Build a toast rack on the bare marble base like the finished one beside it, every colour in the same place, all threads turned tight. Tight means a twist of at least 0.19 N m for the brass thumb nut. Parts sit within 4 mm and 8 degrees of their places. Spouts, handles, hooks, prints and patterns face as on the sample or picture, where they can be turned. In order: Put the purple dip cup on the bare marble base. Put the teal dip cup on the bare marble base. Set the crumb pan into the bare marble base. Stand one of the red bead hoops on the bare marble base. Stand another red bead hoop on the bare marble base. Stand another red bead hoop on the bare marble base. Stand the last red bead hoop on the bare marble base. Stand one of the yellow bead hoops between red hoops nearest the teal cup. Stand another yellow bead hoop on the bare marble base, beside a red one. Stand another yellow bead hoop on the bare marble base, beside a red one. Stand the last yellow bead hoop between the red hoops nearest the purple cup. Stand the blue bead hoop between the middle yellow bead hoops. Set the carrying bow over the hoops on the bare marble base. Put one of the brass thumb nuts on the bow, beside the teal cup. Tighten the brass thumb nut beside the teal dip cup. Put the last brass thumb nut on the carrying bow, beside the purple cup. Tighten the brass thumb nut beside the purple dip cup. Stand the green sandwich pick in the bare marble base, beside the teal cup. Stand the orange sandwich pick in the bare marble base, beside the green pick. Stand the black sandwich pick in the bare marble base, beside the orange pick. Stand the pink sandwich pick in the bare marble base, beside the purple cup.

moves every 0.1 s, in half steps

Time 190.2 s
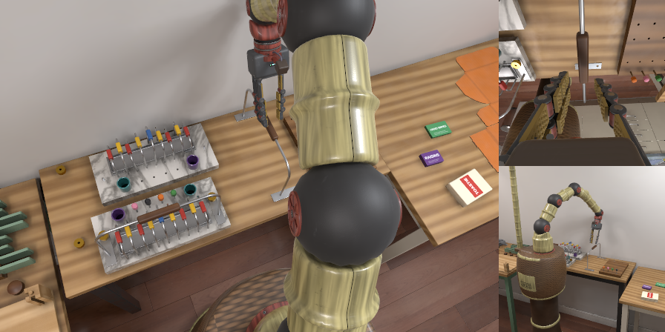C562 R534700392517590460592500538038e530573337

R504524499500502500500
R503536497
R501540499
R500540497
R500534497
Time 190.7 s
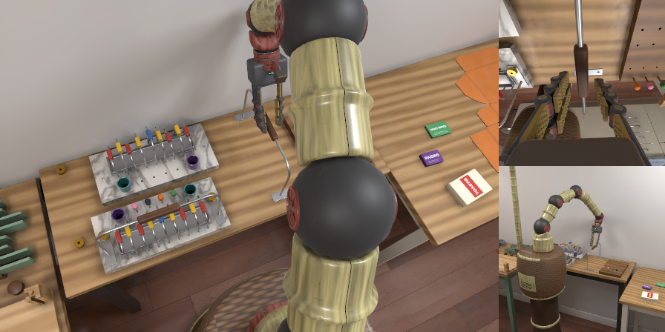C562 R535709392516590459593500537038e530579340

R500522497
R500510497501500501462
R499504496
R500500497
hold
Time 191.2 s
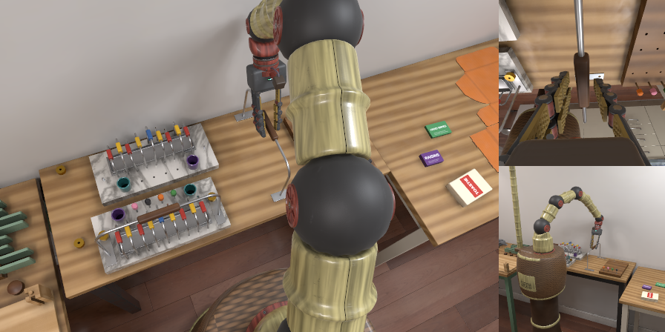C562 R535713392516590459593501537033e530581342

hold
hold
hold
hold
hold
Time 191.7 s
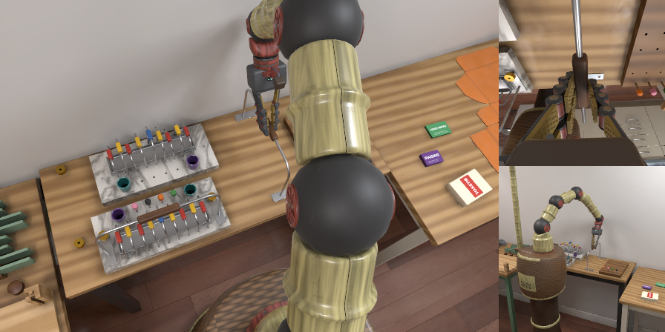C562 R535713392516590459593501537018e530581342

R502480493
R502458487
R501426486501506499500
R499400484500512500500
R495382486500522500500
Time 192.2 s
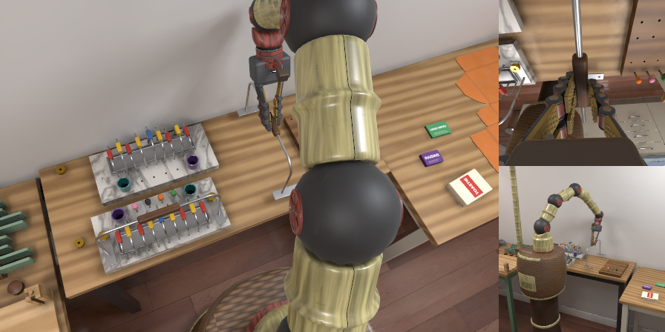C562 R535701390514590459594500534017e531572336

R489380485500530500500
R480382486499540499500
R469384490497546500500
R455386495499548501500
R439394495499548501500
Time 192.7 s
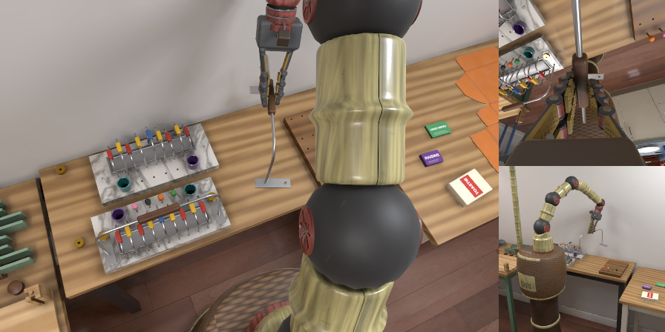C562 R529672387499590456600500499017e534558326

R422406494500548500500
R410422492500548500500
R396444491501548501500
R386462495501548501500
R380482498500548503500
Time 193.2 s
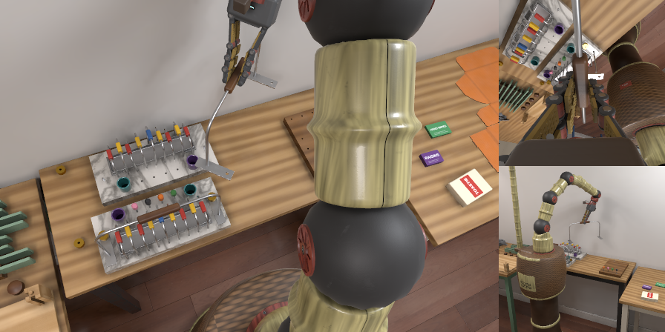C562 R505656386481590461590500457017e530550317

R378494502500548503500
R379506503500548503500
R378510505501548501500
R379516503501548501500
R382524503501546501500
